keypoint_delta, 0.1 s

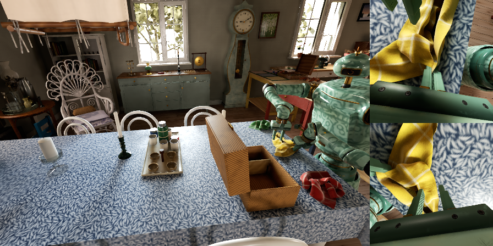R 599 626 1002, -1 100 1, -98 -1 21, 34. L 679 658 916, -5 91 42, 100 1 10, 2. Base. Camera 683, -1 44 90, 100 3 0

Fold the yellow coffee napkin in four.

R501504500 L500500500496501500504501501 B500500500
